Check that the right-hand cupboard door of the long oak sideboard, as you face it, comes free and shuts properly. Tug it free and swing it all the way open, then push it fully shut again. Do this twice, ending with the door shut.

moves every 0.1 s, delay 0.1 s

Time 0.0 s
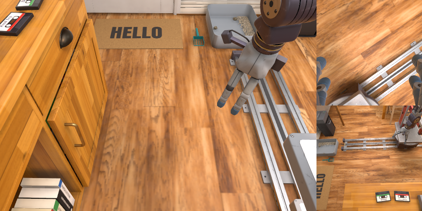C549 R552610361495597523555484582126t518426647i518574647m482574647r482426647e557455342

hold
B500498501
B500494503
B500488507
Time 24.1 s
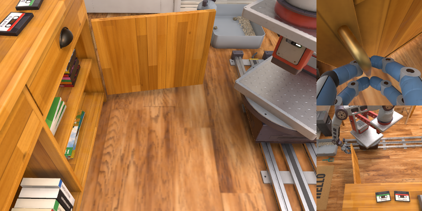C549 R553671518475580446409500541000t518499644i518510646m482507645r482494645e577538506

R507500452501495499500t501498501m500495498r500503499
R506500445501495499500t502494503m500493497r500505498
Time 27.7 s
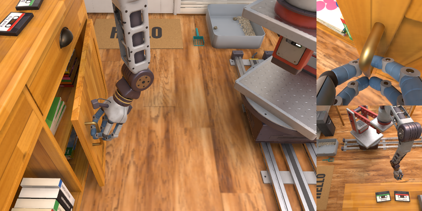C549 R448671365445578472455500589000t518495645i518509646m482506645r482493646e493528384

R471500496500510501500
R482501498500507501500
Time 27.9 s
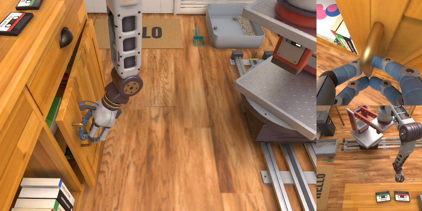C549 R439671364442578477464500593000t518495645i518509646m482506645r482493646e494529381

R490500500t500501500
R495499500500502501500r500505498
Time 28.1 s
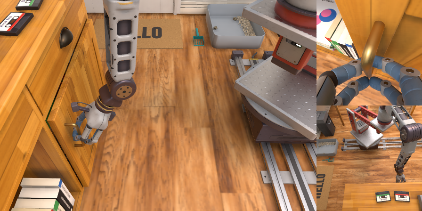C549 R435671363441578480469500595000t518495645i518508646m482506645r482492646e494530380

Rm500498500r500509496
Rm500497500r500513494
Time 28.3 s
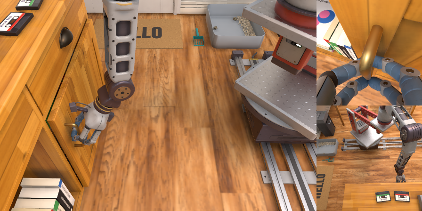C549 R435671363440578481470501595000t518495645i518508646m482506644r482491646e494530380

Rm500495499r500516492
Ri500497499m500496499r500513494
R499499501i500499499m500499499r500504498
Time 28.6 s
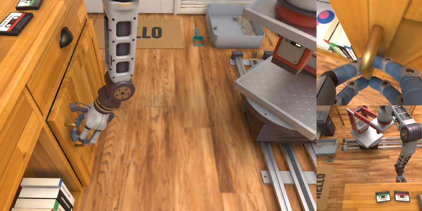C549 R435671363440578481470501596000t518495645i518509646m482505645r482492646e494530379

R500499501501499500500t500499500i500501500m500501500r500499500
R501499501501498500500
R502500501t500498500i500501500m500502500r500499500
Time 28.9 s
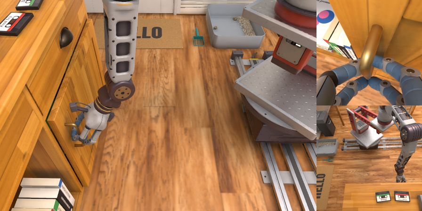C549 R435671364440578481470500595000t518495645i518510646m482506645r482491646e494530379

R502500501t500498500i500501500m500502500r500499500
R504499501500499500500t500497500i500503500m500504500r500497500
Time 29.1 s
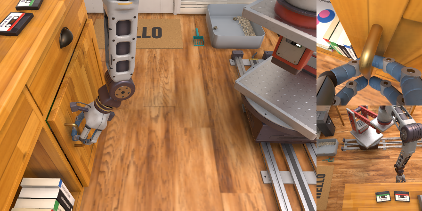C549 R435671364440578481469500595000t518494645i518510646m482507645r482490646e494530380

R507495502t500492501i500507500m500508501r500493500
R512490503t500488501i500510500m500512501r500490500
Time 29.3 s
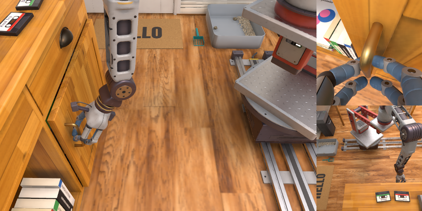C549 R436670364441578480468500595004t518492645i518511646m482509645r482489646e494530380

R520482504t500486501i500512500m500514501r500488500
R528476506t500487501i500512501m500514501r500487501
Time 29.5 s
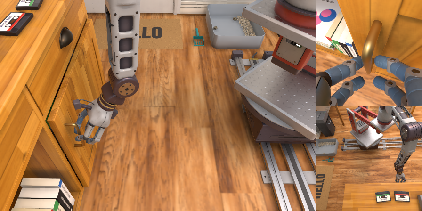C549 R439668364441578480468500595018t518484646i518517646m482516646r482483646e494527380

R536468508t500488501i500512501m500513501r500487501
R541464510t500488500i500512500m500513500r500487500
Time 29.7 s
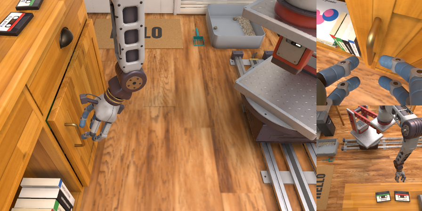C549 R445663366440578480468500595033t518476646i518525647m482524646r482475646e494522380

R542462510t500488500i500512500m500513500r500488500
R540465509t500488500i500512500m500513500r500488500
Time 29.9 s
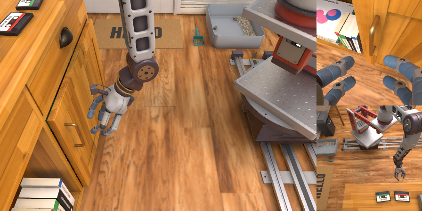C549 R454655368440578480468500595048t518468647i518532647m482532647r482467647e496514380

R533471508t500489500i500512500m500512500r500488500
R525478506t500489500i500512500m500512500r500488500
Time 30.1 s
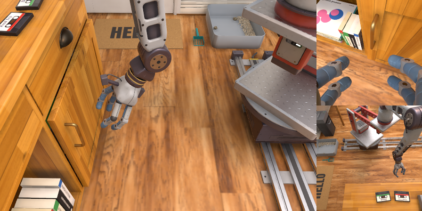C549 R462648369440578480468500595062t518461647i518539647m482539647r482461647e497506381

R514488503t500489500i500512500m500512500r500488500
Rt500489500i500512500m500512500r500488500
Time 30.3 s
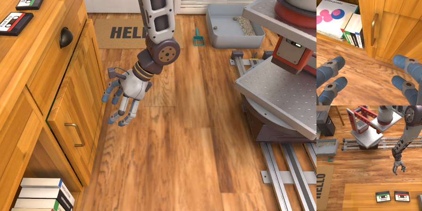C549 R466644370440578480468500595076t518454647i518546647m482546647r482453647e499501381

Rt500489500i500512500m500512500r500488500
Rt500489500i500512500m500511500r500489500
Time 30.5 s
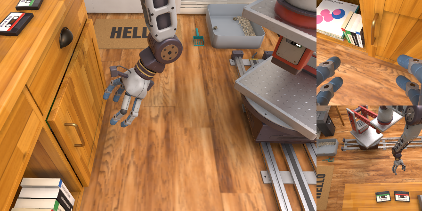C549 R467643370441578480468500595090t518447647i518553647m482554647r482446647e499500381

Rt500488500i500512500m500511500r500489500
Rt500489500i500512500m500511500r500489500
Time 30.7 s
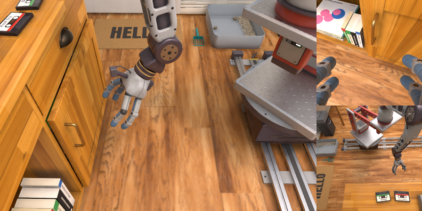C549 R467644370441578480468500595105t518440647i518561647m482561647r482439647e499500381

Rt500490500i500511499m500511499r500489499
Rt500492500m500508500
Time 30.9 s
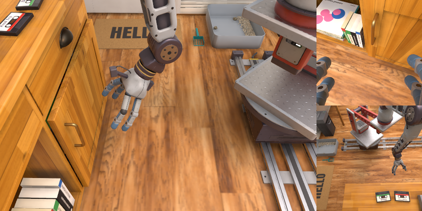C549 R466644370441578480468500595121t518432647i518569647m482568647r482432647e499500381

Rr500496500
hold
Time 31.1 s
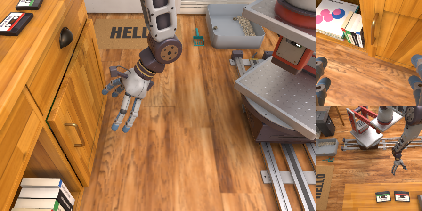C549 R466644370441578480468500595126t518427647i518573647m482574646r482427646e499500381

Ri500501500
hold
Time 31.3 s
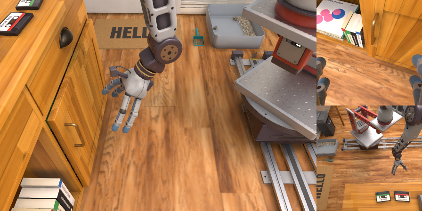C549 R466644370441578480468500595126t518426647i518573647m482574647r482425647e499500381

hold
hold
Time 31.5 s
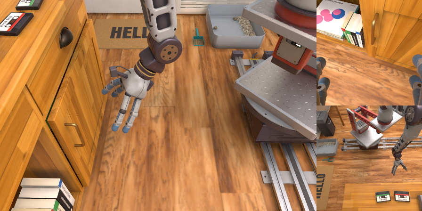C549 R466644370441578480468500595126t518426647i518574646m482574647r482426647e499500381

hold
hold
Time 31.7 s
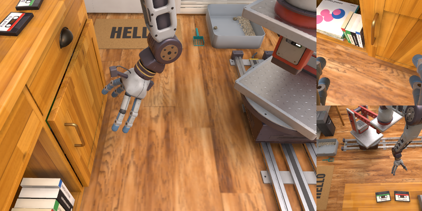C549 R466644370441578480468500595126t518426647i518574646m482574647r482426647e499500381

hold
hold
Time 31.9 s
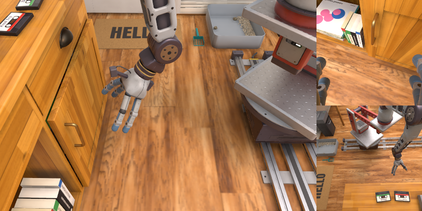C549 R466644370441578480468500595126t518426647i518574646m482574647r482426647e499500381

done
